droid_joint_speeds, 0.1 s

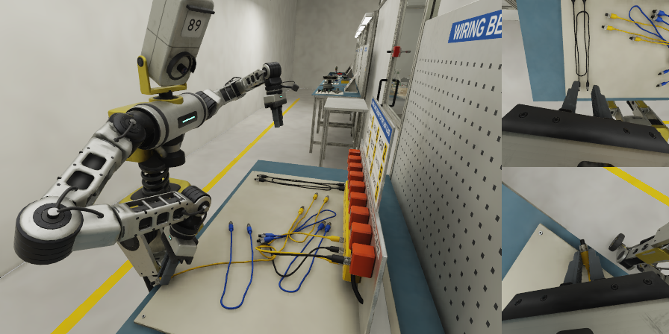R joints 44 72 -77 138 66 -106 -159, 191 -317 15, -30 -34 -89, -73 68 -1, 14. L joints 147 86 -121 126 -76 99 -151, 331 340 261, 19 -4 -98, -21 -98 0, 24. Torso joints 442. Base. Camera 553 -764 530, -27 88 -38, 95 30 0

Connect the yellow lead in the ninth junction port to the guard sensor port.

[0.14, 0.05, 0.13, 0.13, 0.24, -0.16, 0.03, 1.00, 0.00, 0.00, 0.00, 0.00, 0.00, 0.00, 0.00, 0.78, 0.001, 0.000, 0.000, 0.00]
